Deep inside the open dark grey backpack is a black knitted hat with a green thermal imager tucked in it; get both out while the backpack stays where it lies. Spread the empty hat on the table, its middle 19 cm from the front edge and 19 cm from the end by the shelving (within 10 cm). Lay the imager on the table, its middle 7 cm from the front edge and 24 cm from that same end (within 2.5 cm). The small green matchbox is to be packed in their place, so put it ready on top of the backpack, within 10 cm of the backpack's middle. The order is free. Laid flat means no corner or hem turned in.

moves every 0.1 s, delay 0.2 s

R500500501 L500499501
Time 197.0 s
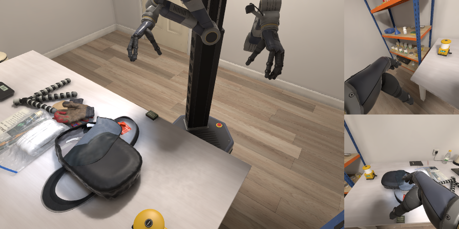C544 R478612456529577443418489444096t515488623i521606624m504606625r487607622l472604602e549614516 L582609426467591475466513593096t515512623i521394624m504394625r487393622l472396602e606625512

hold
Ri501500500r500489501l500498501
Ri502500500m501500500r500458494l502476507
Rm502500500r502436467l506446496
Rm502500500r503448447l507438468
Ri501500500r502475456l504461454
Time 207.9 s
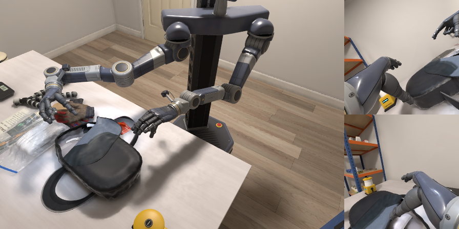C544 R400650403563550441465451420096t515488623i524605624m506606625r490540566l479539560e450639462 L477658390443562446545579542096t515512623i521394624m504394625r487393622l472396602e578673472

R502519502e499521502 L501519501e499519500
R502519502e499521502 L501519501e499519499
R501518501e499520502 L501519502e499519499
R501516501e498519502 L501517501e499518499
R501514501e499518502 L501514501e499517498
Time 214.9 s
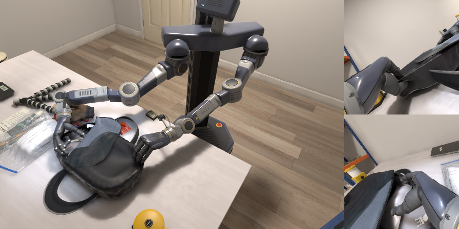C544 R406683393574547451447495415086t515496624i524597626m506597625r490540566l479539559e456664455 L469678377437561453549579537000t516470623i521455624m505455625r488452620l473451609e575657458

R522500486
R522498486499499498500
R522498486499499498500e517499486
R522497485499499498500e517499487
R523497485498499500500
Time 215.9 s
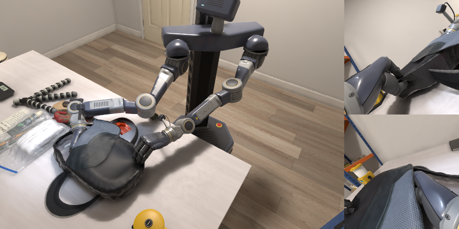C544 R427684378575544451448493415086t515496624i523597626m507598625r490540566l479539559e476669441 L469678377437562452549579537000t516470623i521455624m505455625r488452620l473451609e575657458

R506507498497498503500
Rl500500501
hold
Rt500499500
Rt500501500m500499500l501501501
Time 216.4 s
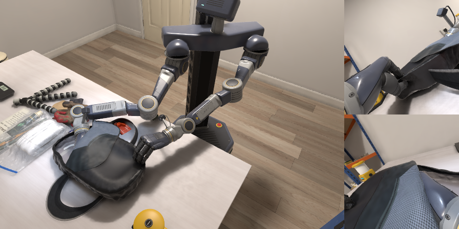C544 R429687377574546451451487414085t515497624i524597626m507598625r490540566l478538559e477671441 L469678377437562452549579537000t516470623i521455624m505455624r488453620l473451609e575657458

R504500498t500505500i500496500m500495500l501501500
R504500497
R504500496t500505500i500496500m500495500
R504500495t500505500i500496500m500495500
R504500495t500505500i500496500m500495500
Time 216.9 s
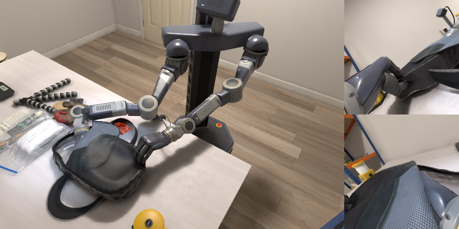C544 R429687376574546451451487414077t515501624i523593626m507594625r490540566l479539559e477670441 L469678377437562452549579537000t516470623i521455624m505455624r488453620l473451609e575657458

R504500495t500505500i500496500m500495500
R504500496t500504500i500496500m500495500
R504500497t500504500i500496500m500495500
R504499498t500504500i500496500m500495500
Rt500504500i500496500m500495500
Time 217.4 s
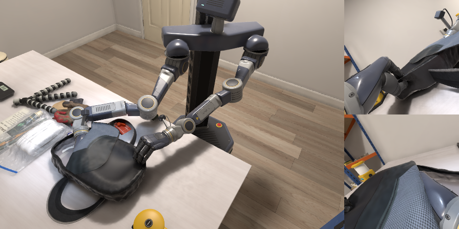C544 R429687374575545451451487414063t515508624i523587626m507586625r490540566l479539559e477670441 L469678377438562452549579537000t516470623i521455624m505456624r488453619l473451609e575657458

Rt500504500i500496500m500495500
R504498499499500499500t500504500i500496500m499495500
R503497499t500504500i500495500m499495500
R503496499t500504500i500495500m500495500
R504496499500500499500t500504500i500495500m500495500
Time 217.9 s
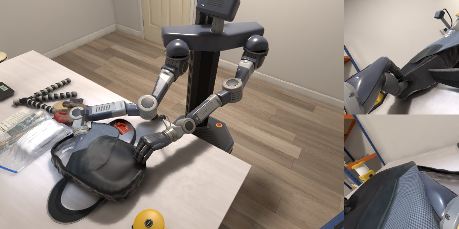C544 R429686374575544451451487414052t515513624i523581626m506579625r490540566l479539559e476670441 L469678377438562452549579537000t516470623i521455624m505456624r488453619l473451609e575657458

R504495499499500499500t500504500i500495500m500495500
R503495499499500499500t500504500i500495500m500495500
R503494500499500499500t500504500i500494500m500495500
R502493501t500504500i500494500m500494500
R502493500499501499500t500505500i500494500m500494500
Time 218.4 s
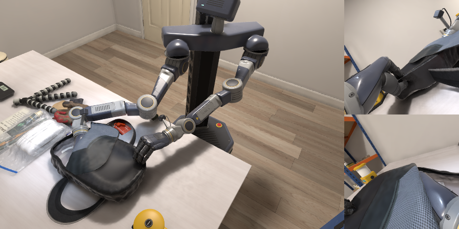C544 R430684374576542451452487413041t515517624i523574626m506573626r490540566l479539559e476669441 L469678377437562452549579537000t516470623i521455624m505456624r488453619l473451609e575657458

R502494500t500505500i500494500m500494500
R502495501t500505500i500494500m500494500
R502495501499500500500t500506500i500494500m500493500
R502495501t500506500i500494500m500493499
R502495501500501500500t500506500i500494500m500493499
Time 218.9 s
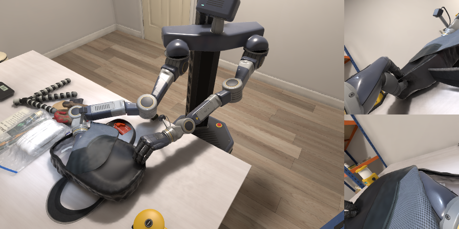C544 R430682374577540451451487414025t515524625i523563626m506565626r490540566l479539559e476668441 L469678377437562452549579537000t516470623i521455624m505456624r488453620l473451609e575657458

Rt500506500i500494500m500493499
R501496500t500506499i500493499m500494499
Rt500507499i500493499m500493499
R501497501500500500500t500507499i500494499m500494499
R502497501t500505500i500495500m500494500
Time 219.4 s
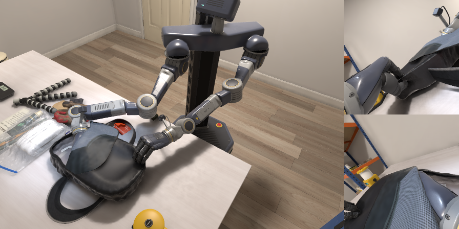C544 R430681374577539450451487414009t515531624i524554625m507557626r490540566l479539559e476668441 L469678377437562452549579537000t516470623i521455624m505456624r488453620l473451609e575657458

Rt500505500i500495500m500494500
R502497501500501501500t500506500i500495499m500493499
Rt500508500m499493499
Rt501507498i499496499m499495498
Rt502515495i497492497m499491496r500500498l500500498
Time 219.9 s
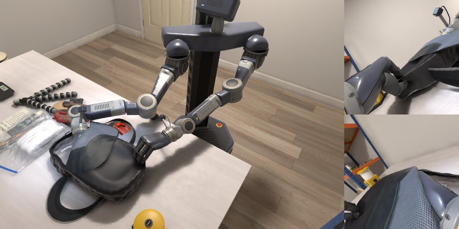C544 R430680374578538450451487414002t514534626i525550626m507552627r490540566l479539559e476668440 L469678377437562452549579537000t516470623i521455624m505456624r488453620l473451609e575657458

Rt503521493i496490496m499488494r500500497
Rt503522493i496489496m498488494l500500497
Rr500500497
Rr500500497l501500498
Rl501501498
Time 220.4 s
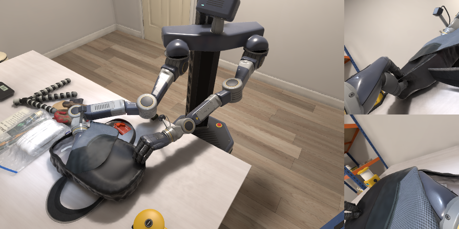C544 R430680374578538450451487414000t513534626i524548625m506550627r490540563l479540557e476668440 L469678377437562452549579537000t516470623i521455624m505456624r488453620l473451609e575657458

Rr500500497l501501498
Rt504523492m501488494l500500498
R498499504t506534485i495487493m500483490r500501497l500500498
R493499508502501500500t508543477i493482490m498479486l500500498
R488497512503502500500i493481490
R483496516504502500500t508543477r499501498l500501499
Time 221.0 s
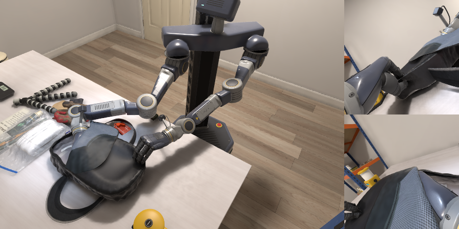C544 R429680374578538450451487414000t513535625i523548625m508550626r490541558l479540553e475668441 L469678377437562453549579537000t516470623i521455624m505455624r488453620l473451609e575657458

R481496518504502500500l500501499 Lt503469487
R481496518504502500500m497479486r500501499
R481497518503502500500r500502499l500501499
R482497518503501499500
R482496518503501499500
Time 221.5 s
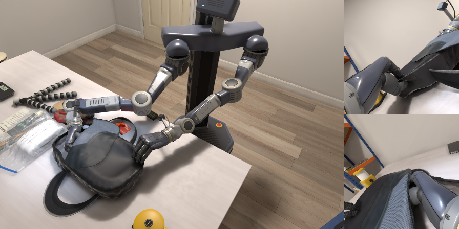C544 R419680382577540450448493415000t512535625i524547625m507550626r490542556l478541551e467666446 L468678378437561453549579537000t516469623i521455624m505455625r487452620l473451609e575657458

R482494518503502500500
R483491517503502501500
R484488517503502501500
R484484517503502502500
R484480516503502503500
